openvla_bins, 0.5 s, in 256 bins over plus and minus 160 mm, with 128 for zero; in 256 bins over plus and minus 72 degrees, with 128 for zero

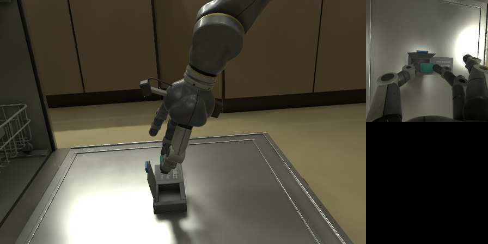R -34 72 674, -35 83 44, -6 -49 87, 31, tips 0 -29 176, 30 95 176, 0 25 178, -30 94 176. Camera 424, -5 -93 -37

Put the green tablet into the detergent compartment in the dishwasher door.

130 150 135 128 127 127 28 128 123 129 128 132 126 128 135 130 128 132 126
